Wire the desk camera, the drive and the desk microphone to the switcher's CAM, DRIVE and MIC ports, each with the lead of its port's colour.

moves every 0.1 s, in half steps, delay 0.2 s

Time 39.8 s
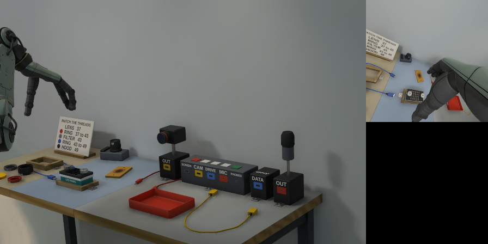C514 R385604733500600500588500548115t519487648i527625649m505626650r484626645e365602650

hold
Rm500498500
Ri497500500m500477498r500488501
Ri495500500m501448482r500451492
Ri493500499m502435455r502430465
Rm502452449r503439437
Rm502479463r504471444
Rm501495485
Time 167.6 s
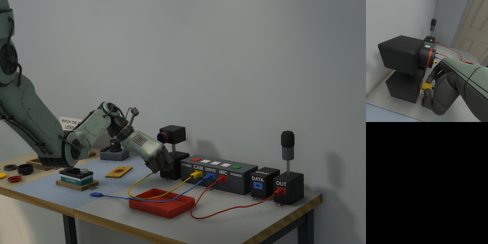C514 R475661728533590529570497429005t519539628i524572632m508554575r486552567e410615648

hold
hold
R503498509
R505498510
R506498513
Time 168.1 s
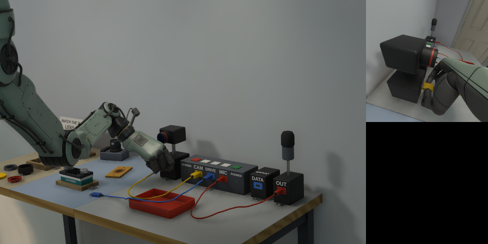C514 R475661728533590529570497429005t519539628i524572632m508554575r486552567e410615648

hold
R508500515
R510500516
R510498516
R509498518
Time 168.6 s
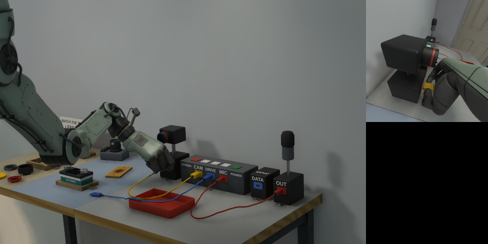C514 R475661728533590528570497429005t518539627i524572632m508554575r486552567e410614649

hold
R510498516
hold
hold
R503498509t506518491i504480487
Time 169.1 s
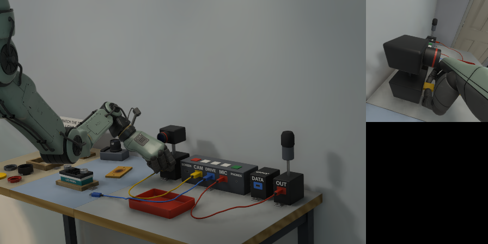C514 R476661729533590529570497429004t518539628i524572632m508554575r486552567e411613649

R501496504t506517493i504481489
R497496501t506515493i504482490
R497496501t504515493i502484490
R498498499500500500500t504514494i503484491
Ri503485491
Rt503512495i503486492
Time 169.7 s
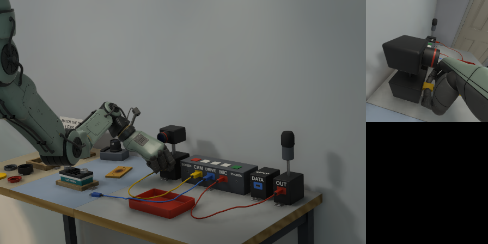C514 R475661729533590529570498429005t520539628i524572632m508554575r486552567e410614648

Rt503507497i502491495
Rt502504499i501494497
R499498502t500501499i500498499
Rt499500500i499500500
Ri500501500
Rt500499500
Ri500500499
Rt501496500i500502499
Rt501494501i499507499m500499504r500498504
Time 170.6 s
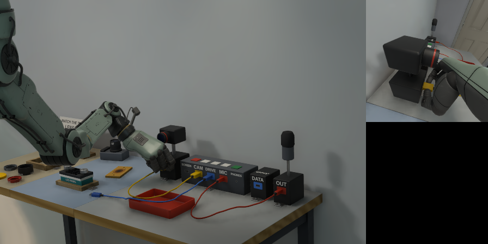C514 R475661729533590529570498429008t519537628i524574632m508554575r486552567e410614649

Rt502496500m500499507r500497507
R500500500t502499500i500504499m500500507r500497508
Rt502501500i500500499m500500507r500498508
Rm500500507
Ri500499500r500500504
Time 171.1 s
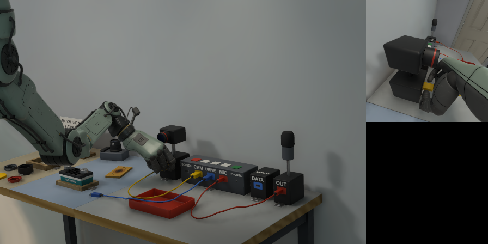C514 R475661729533590529570497429015t521532628i523581631m508553582r487549574e410614649

Rm500500504
hold
hold
R494484494
R487468488500498500500i500501500
R478458483500490500500
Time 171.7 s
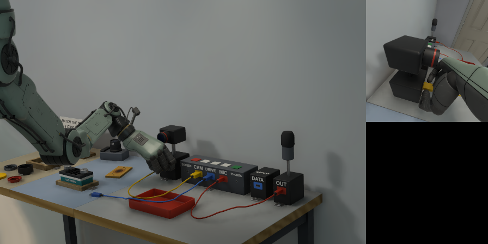C514 R475660729533590529570497429014t522533629i523579630m508553590r487549579e410615648

R472460476500482500500
R472476474500474500500
R474492477500468500500
R475500479500464500500
R474502481502464501500
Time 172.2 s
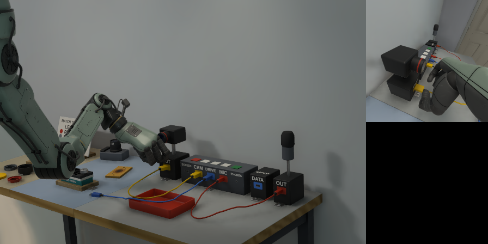C514 R468651724527590534581498441014t522533629i523580630m508553590r487549579e405625637

R477502480502464501500
R477502480500464500500
R475502479500464500500
R474504481502464501500
R476504482502464501500
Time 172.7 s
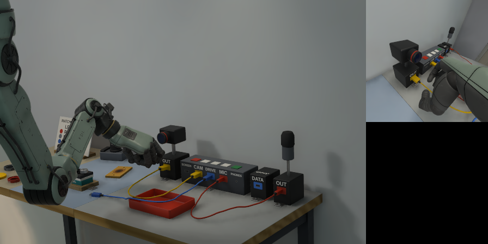C514 R461652719515590541595498470014t522533629i523580630m508553590r487549579e403634624

R476502482502464501500
R476502482502464501500
R476502482500464500500
R474502481500466500500
R474502481501466503500
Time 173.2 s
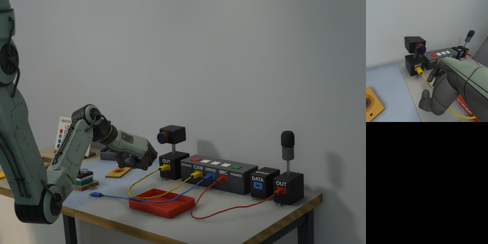C514 R453652714498590544600499508014t522533629i523580630m508553590r487549579e401641607

R476502482501464503500
R478502483499464502500
R476502484500464500500
R474502481500464500500
R476502482499464502500
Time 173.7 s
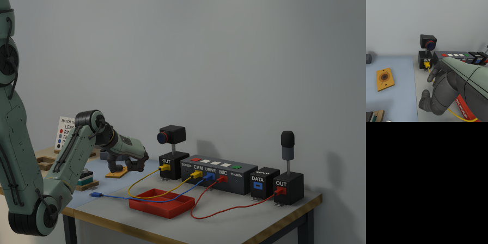C514 R445653709482590541591499541014t522533629i523580630m508553590r487549579e400643598

R476502484501464503500
R476502484501464503500
R476502484499464502500
R474504483500464500500
R474506483500464500500
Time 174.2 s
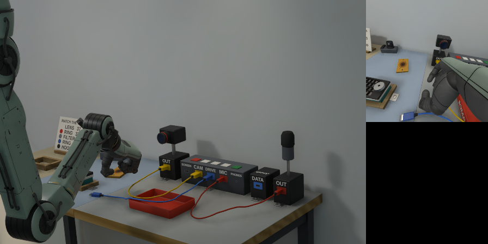C514 R438653703469589533571500570014t522533629i523580630m508553590r487549579e401644594

R472522483499468502500
R470540482499474502500
R476544484499486502500
R485534489
R492520493
